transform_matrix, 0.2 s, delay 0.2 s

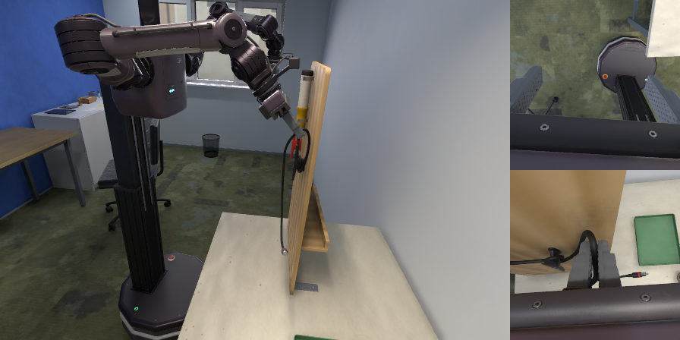R 638 -316 561, 66 8 -75, 12 -99 0, 6. L 464 325 562, 0 0 -100, 0 -100 0, 110. Base. Camera 652 -982 760, -16 89 -43, 98 21 6
right matrix: 0.740 0.122 0.662 0.638 0.092 -0.993 0.080 -0.316 0.666 0.002 -0.746 0.561; gripper: 0.006
left matrix: 1.000 0.000 -0.002 0.464 0.000 -1.000 0.000 0.325 -0.002 0.000 -1.000 0.562; gripper: 0.110
base: 0.000 0.000 0.000

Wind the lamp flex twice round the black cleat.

right matrix: 0.737 0.122 0.665 0.622 0.092 -0.993 0.081 -0.216 0.669 0.002 -0.743 0.577; gripper: 0.005
left matrix: 1.000 0.000 -0.001 0.464 0.000 -1.000 -0.001 0.326 -0.001 0.001 -1.000 0.562
